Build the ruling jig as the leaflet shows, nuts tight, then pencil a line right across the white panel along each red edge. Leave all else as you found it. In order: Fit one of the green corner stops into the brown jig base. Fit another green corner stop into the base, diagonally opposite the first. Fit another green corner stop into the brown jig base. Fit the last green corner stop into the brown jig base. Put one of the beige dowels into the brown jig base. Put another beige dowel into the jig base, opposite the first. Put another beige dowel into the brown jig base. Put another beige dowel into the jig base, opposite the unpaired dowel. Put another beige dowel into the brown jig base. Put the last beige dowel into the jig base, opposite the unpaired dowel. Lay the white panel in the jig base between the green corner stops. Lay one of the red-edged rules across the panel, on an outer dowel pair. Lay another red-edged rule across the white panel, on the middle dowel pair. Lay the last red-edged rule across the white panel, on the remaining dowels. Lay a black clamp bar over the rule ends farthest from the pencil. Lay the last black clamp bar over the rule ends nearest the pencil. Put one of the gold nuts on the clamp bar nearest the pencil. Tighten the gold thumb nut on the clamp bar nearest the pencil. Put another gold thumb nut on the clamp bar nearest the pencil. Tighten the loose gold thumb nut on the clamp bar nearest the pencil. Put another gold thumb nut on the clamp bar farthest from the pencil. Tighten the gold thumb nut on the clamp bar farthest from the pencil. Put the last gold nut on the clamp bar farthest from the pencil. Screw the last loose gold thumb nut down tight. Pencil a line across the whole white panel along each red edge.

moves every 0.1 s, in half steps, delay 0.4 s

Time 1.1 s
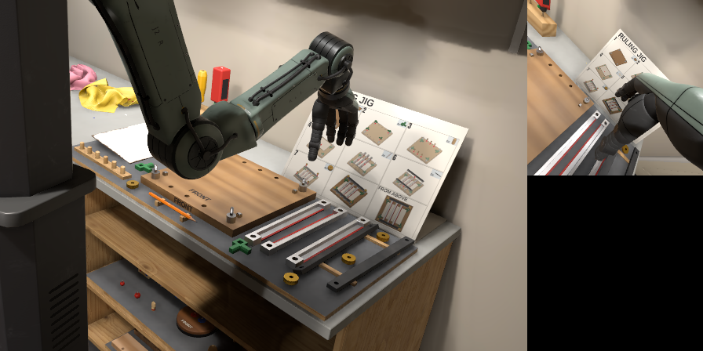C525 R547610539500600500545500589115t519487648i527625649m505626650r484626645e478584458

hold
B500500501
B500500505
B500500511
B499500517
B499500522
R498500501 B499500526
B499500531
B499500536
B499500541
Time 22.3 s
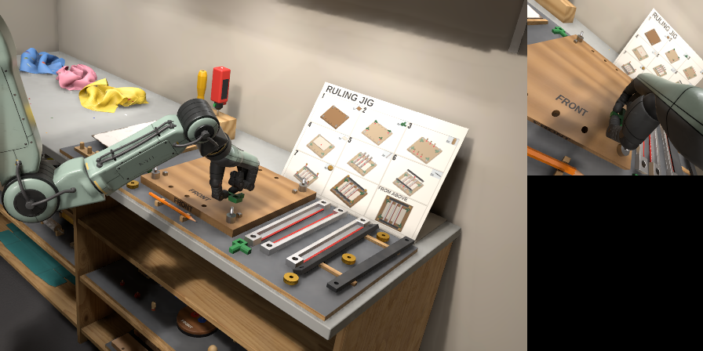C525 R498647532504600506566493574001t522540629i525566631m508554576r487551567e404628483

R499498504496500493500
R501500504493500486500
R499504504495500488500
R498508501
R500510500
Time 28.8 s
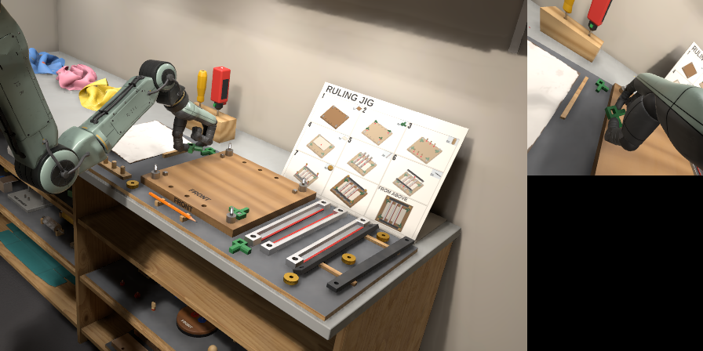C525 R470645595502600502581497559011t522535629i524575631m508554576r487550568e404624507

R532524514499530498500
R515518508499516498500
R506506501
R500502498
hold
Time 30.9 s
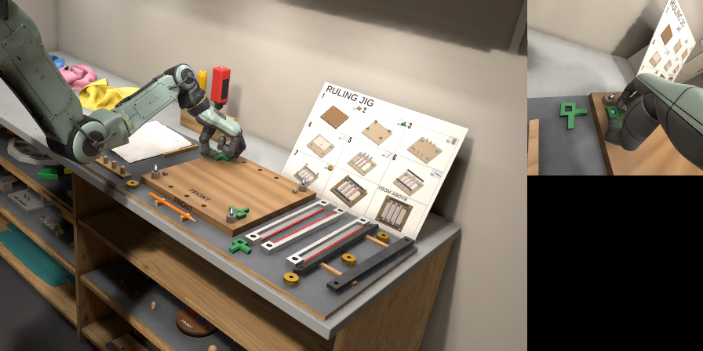C525 R488653603504600500600496508011t523535629i524575631m508554575r487552568e412615524

R500496500
R500488500t501498500i500501500
R500474502498498500500t500498500i500502500
R496452509494488499500t500495500i499506500m500500501r500500501
R493438519490474498500i499506499m500499506r500498505
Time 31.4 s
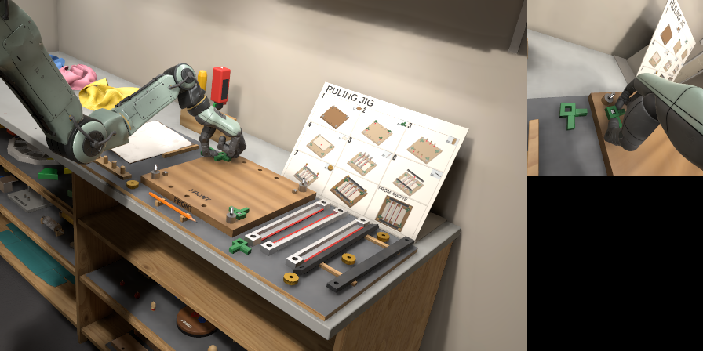C525 R488653603504600500600496508012t522534629i523576631m508554575r487552568e412615524

R489452526484462496500t500498499m500499507r500499506
R488478532481454493500m500500507r500499506
R485500533482452491500t500501500m500500507r500499506
R486516532484452490500m500500506r500498505
R487524528486460488500m500499505r500499504
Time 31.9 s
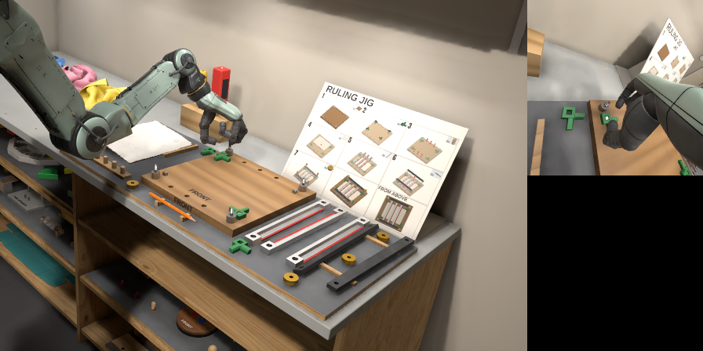C525 R487642605506600495597495522020t523529629i523582631m508553579r487550571e413613526

R489526520490470491500
R493518511497482495500
hold
hold
hold
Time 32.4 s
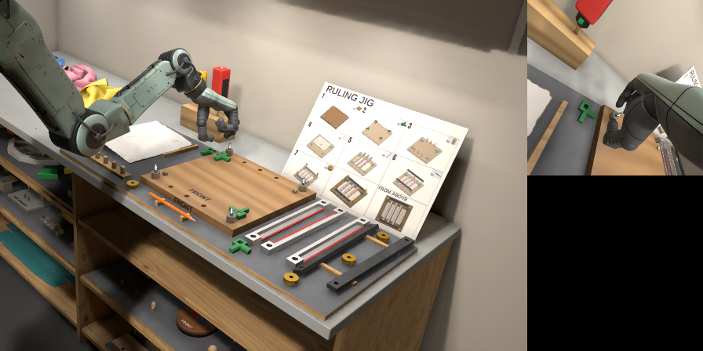C525 R484644613520597484579494560019t522530629i523583630m508552589r487548579e412612528

R494526507500500502500t500502500i500498500
R488552516t500505500i501495500
R488554516
R494540509i501495500
R497526503i500495500
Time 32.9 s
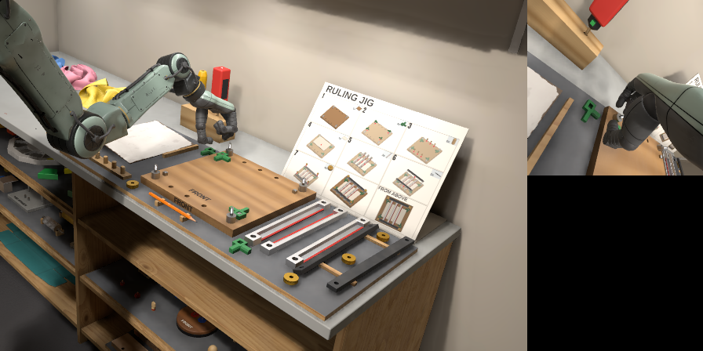C525 R484646614522596485576493565019t522530629i523583630m508552589r487549580e411613527

R498516501t499501500i500495500
R498508500t499502500i500495500
Rt500503500i501495500
Rt500504500i500495500
Ri501495500
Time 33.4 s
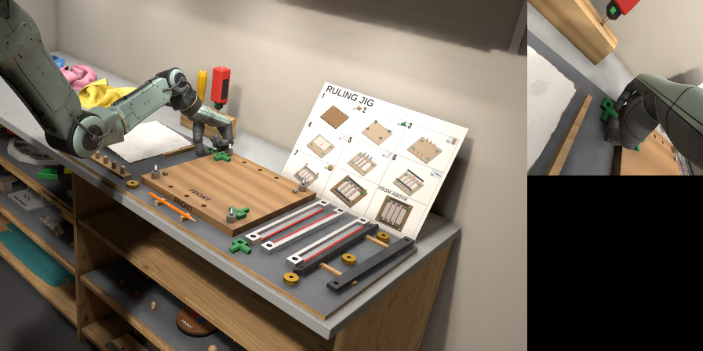C525 R482657617521597484576494565010t523535629i524576630m508552589r487549580e410613527

Rt500503500i500495500
Rt500503500i500495500
Rt500500499i500499499
R500500500t501503498i501498498m500500498r500500498
R500492500t501505497i501496497m500500496r500500496
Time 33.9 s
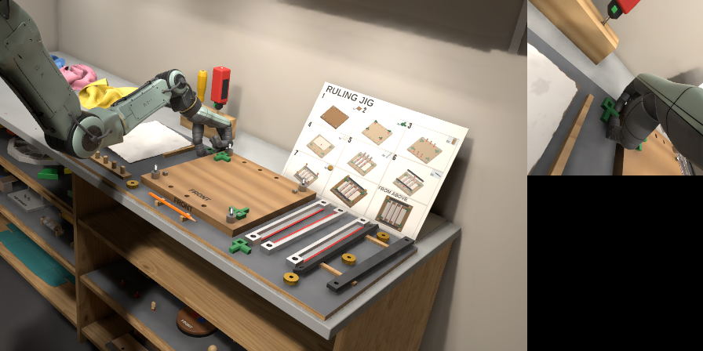C525 R482658617521597484576494565002t522539629i525568630m508552589r487549580e410614527

R502474499500502500500t501506497
R511446488500510500500t500505499i500496499m500500496r500500496
R523424473500518500500t500503500i500497500m500500496r500500497
R540420456500530500500m500500496r500500497
R552430441498542500500t501504498i501496498m500500496r500501497
